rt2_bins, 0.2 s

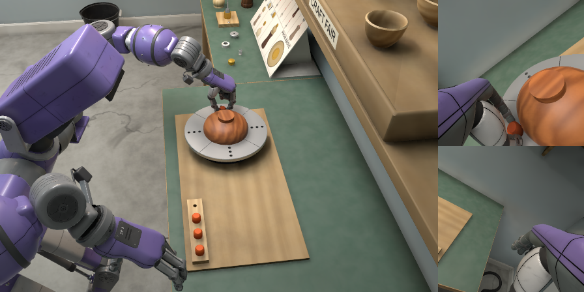R 406 -265 262, 0 0 -100, 100 0 0, 96, tips 15 -12 123, 21 106 124, 4 106 125, -13 107 122. L 483 412 80, 1 0 -100, -99 -16 0, 10, tips 15 -29 124, 15 -63 126, 7 -45 63, -10 -44 55. Base. Camera 564 -655 949, -6 72 -70, 100 9 0

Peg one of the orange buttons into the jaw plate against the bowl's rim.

0 128 128 128 128 128 128 0 128 128 128 128 128 128 128 128 128 128 128 128 128 128 132 128 128 128 223 128 130 128 128 126 128 128 128 128 128 128 128 128 128 128
